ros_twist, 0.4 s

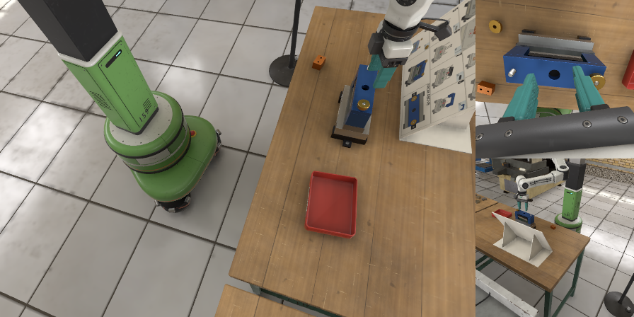R 847 105 1013, 1 1 -100, 41 -91 0, 50. Base. Camera 796 -507 1561, -27 40 -87, 90 43 -8

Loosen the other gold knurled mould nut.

twist: {linear: {x: -0.012, y: -0.139, z: -0.005}, angular: {x: 0.01, y: 0.01, z: -1.14}}
gripper: {position: 0.050}
cmd_vel: {linear: {x: 0.000, y: 0.000}, angular: {z: 0.000}}
